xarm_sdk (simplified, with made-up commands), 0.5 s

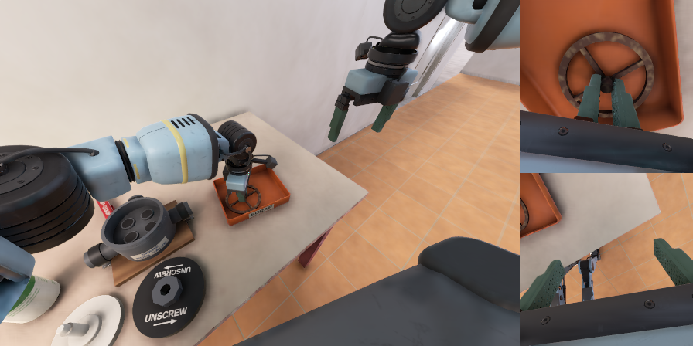R 468 -337 250, 0 0 -100, 0 -100 0, 110. L 542 -76 23, 0 0 -100, -90 44 0, 15. Base. Camera 213 -25 463, 66 -22 -72, -31 -95 0
right.set_servo_cartesian([468.4, -336.6, 249.7, 180.0, 0.0, 0.0])
right.set_gripper_position(850)
left.set_servo_cartesian([542.0, -76.2, 23.1, -180.0, 0.0, -116.1])
left.set_gripper_position(116)
base.move(0.0, 0.0, 0.0)

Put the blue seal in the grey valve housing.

right.set_servo_cartesian([468.6, -336.5, 249.9, 180.0, 0.0, 0.0])
left.set_servo_cartesian([540.6, -71.3, 76.2, -180.0, 0.0, -116.1])
left.set_gripper_position(339)
